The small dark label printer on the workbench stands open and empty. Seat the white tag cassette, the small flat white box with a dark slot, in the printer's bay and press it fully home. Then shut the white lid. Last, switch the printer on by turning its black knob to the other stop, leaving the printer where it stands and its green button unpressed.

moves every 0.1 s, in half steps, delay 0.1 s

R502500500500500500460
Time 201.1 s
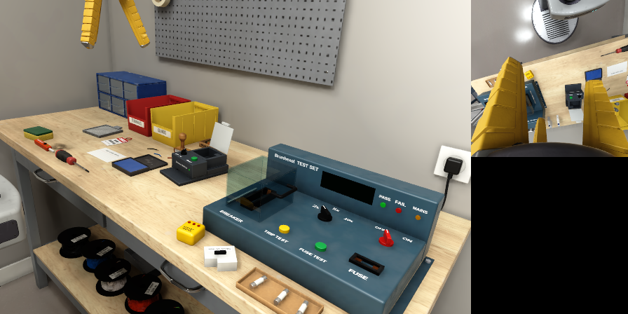C521 R439515429500600500425500566101e378470410

R513510496500508500460
R530526486500520500460
R548544475500534500500
R563556466500544500500
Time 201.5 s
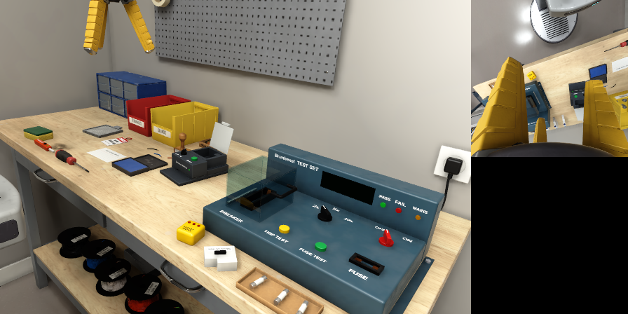C521 R443519427500600500432500573099e380470410

R574566462500552500460
R582572459500556500460
R586574456500560498460
R586574456500560498460
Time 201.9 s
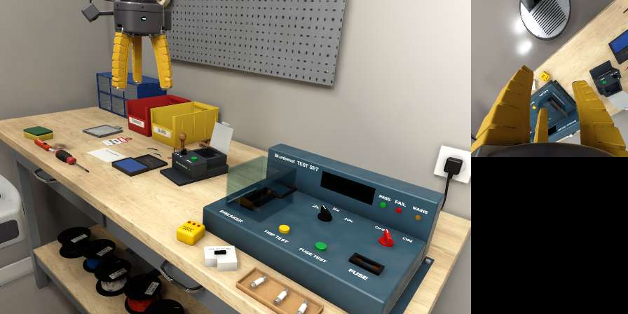C521 R462535418499600500471500596064e396475409

R586576456500560498460
R586576456500560498500
R584578456500560498500
R580582459500560498500
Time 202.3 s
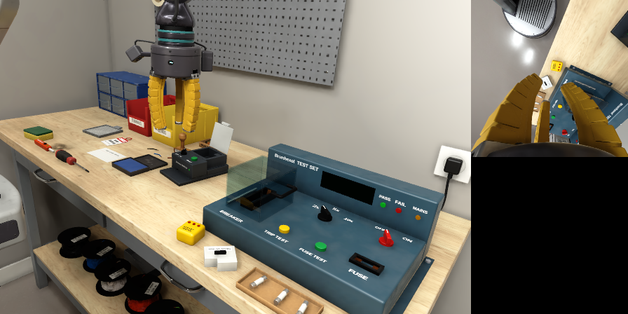C521 R480552408499600500516500599030e414485406

R573588464500560498500
R567594467500562498500
R558600471500562498500
R546608475500560498500
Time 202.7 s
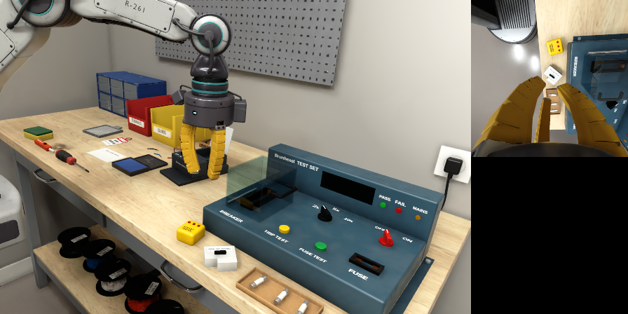C521 R494573400499600500558501581026e430499403

R534604484500550498500
R521592492500538498500
R510572498500524498500
R502554500
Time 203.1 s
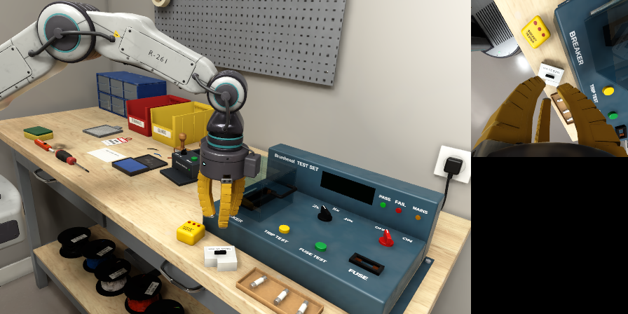C521 R499593398499600500579501561026e437510401

R500532500
hold
R500500502
hold
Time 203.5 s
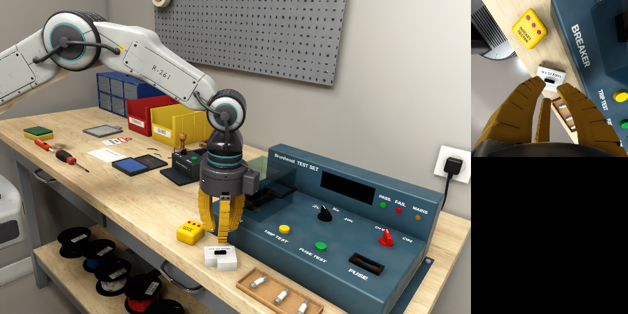C521 R499597397500600500580500560026e438511401

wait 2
R498514500
R498530502
R500540502
R500542502
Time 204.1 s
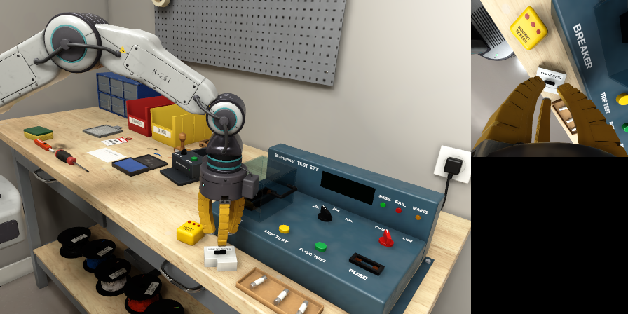C521 R499601398500600500580500560026e439513401

R498534500
R498526500
R500516500
R500512500
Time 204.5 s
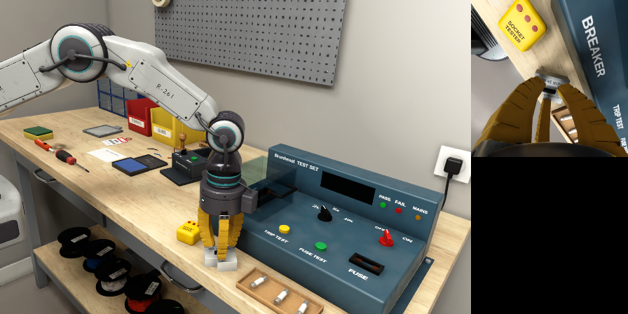C521 R499608398499600500580500561026e441516401

hold
R498504502500500500497
hold
hold
hold
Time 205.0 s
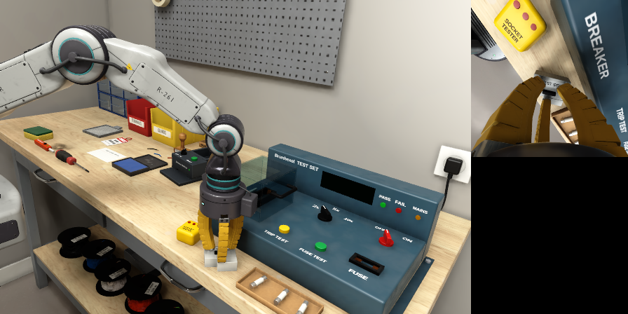C521 R499609398500600500580500560026e441516401

hold
hold
R498504500500500500490
R498504500500500500490
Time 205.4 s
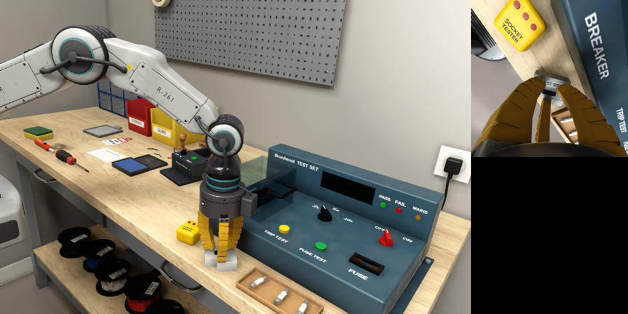C521 R499609398500600500580500561022e441516401

R500504500500500500486
hold
R500502502
hold
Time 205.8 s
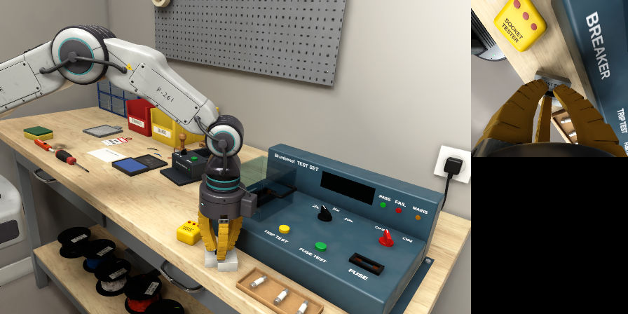C521 R499609398500600500580500561011e441516401

hold
R500500500
hold
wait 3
R500484502
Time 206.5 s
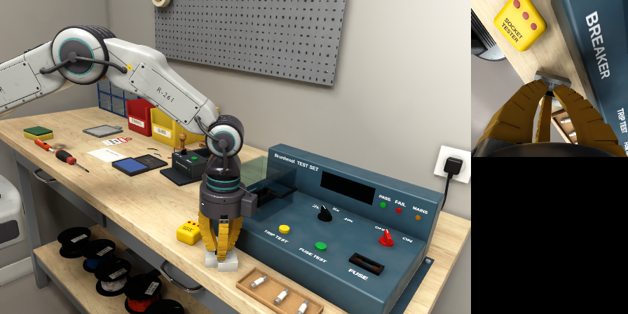C521 R499609397500600500580500561011e441516401

R498464502
R498440502500498500500
R495426507500492500500
R484414521500474500500
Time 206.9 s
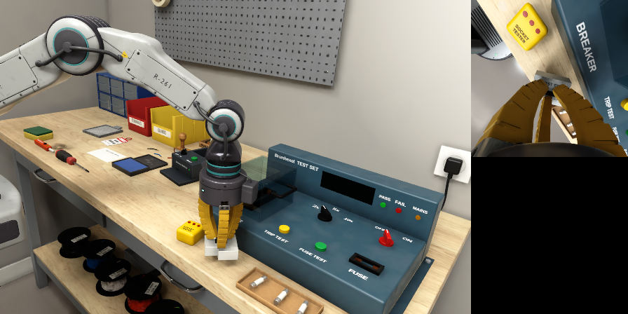C521 R499598398500600500578500562011e438511402

R468412538500456500500
R452430560500448500500
R439456576500446500500
R434480587500446500500
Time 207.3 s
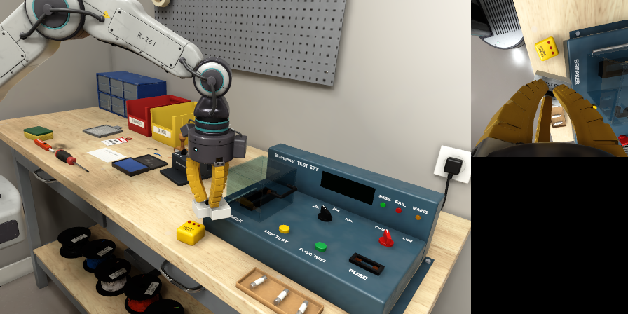C521 R491584408501600500555500583011e431500406

R438492593500446500500
R444500597500446500500
R455500602500446498500
R471500607499446496500
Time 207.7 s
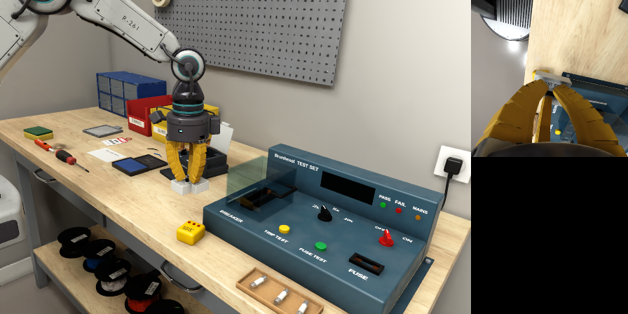C521 R478582428501600500517499598011e421491415

R483500611501446494500
R498502612501446494500
R506500613501446494500
R510500614501446492500
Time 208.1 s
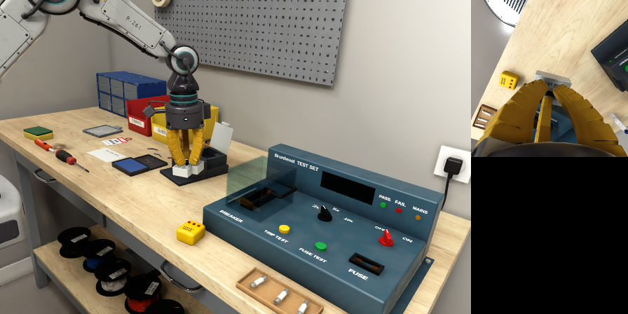C521 R476582455506600502471499596011e418492429

R509500614502446489500
R508500612502446489500
R510500612502446489500
R510500612500446490500
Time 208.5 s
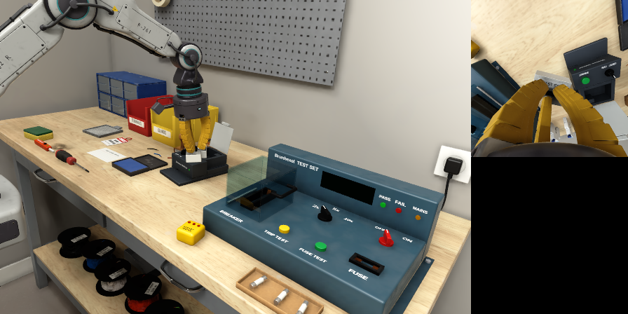C521 R478582476510599506439501580011e419497438

R510500614500446490500
R509500614502446489500
R508502610502450487500
R509512592503462491500
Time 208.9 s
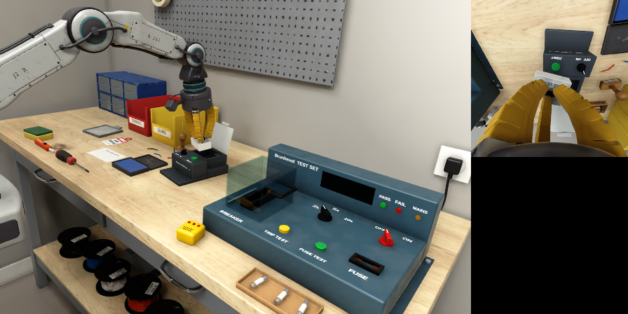C521 R480583504514598512411507545011e421513454

R509524572501476494500
R507532541502490498500
R505532517500498500500
R503520504
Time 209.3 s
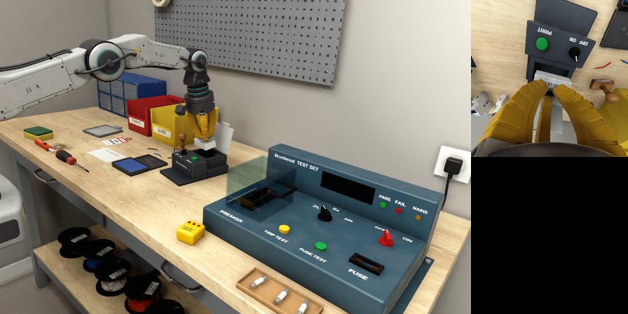C521 R482588514515598513407509535011e424526460

hold
hold
hold
hold
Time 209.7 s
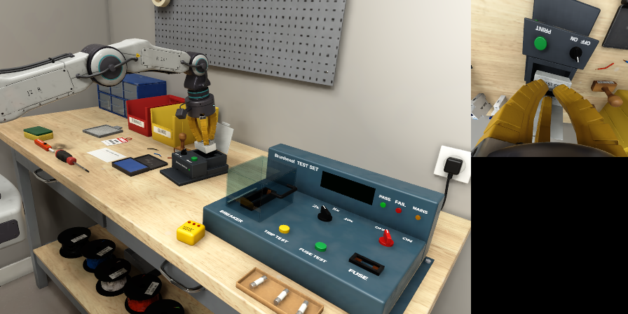C521 R482590514515598513407509535011e424529460

hold
hold
R500496498
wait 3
R501506496
R503514491498498500500
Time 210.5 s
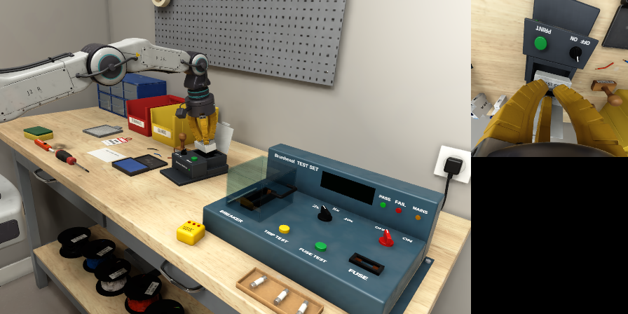C521 R482590514515598513407509535011e424528460

R503520493
R501522496500500500500
R500524498
R500522498
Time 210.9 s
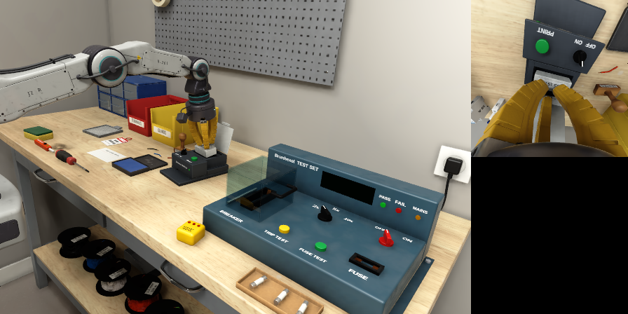C521 R482594513514598513407509534011e425529460

R500520498
R500518500
R500514500
R500508500
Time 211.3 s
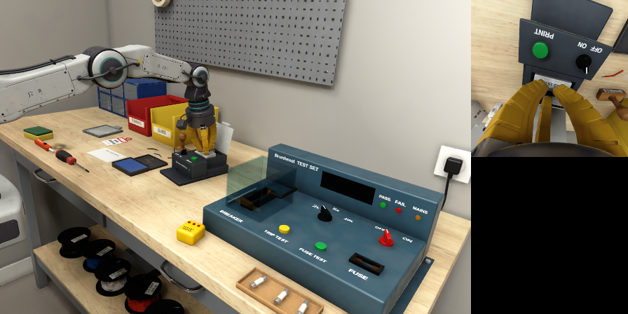C521 R482599513514598513407509535011e425531461

R500502498
R500500498
hold
hold
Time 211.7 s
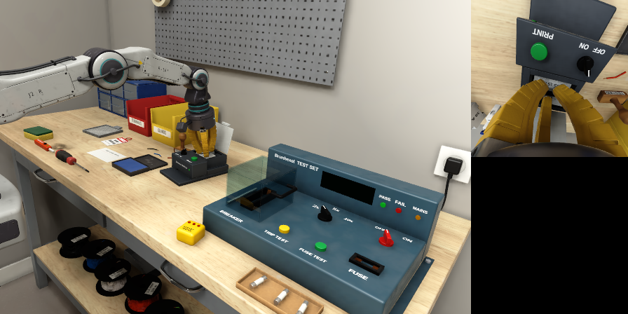C521 R482600513514598513407509535011e425531461

R500500498500500500507
hold
hold
hold
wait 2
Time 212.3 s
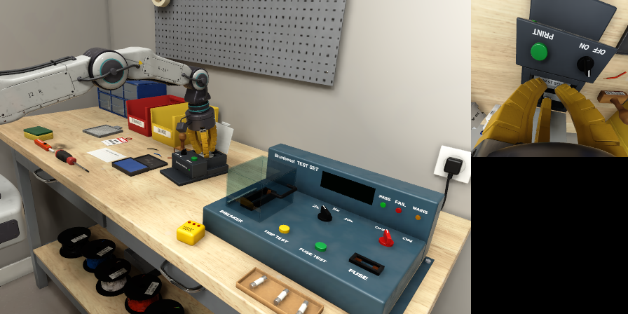C521 R482600513514598513407509534018e425531461

R500494498
R500486498
R500486498
hold
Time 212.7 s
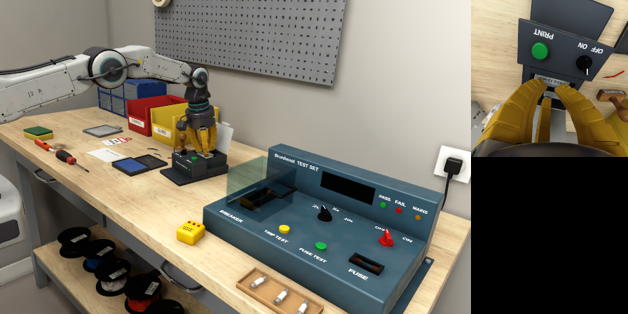C521 R482598513514598513407509534018e425530460

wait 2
R500498500
hold
R500504502
R500510502
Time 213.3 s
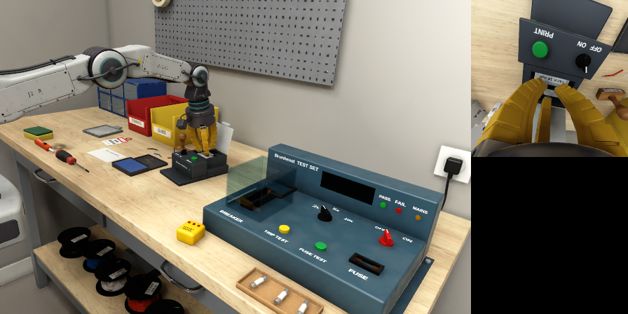C521 R482598513514598513407509535018e425530460

R500514500
R500512500
R502510502
R505508503
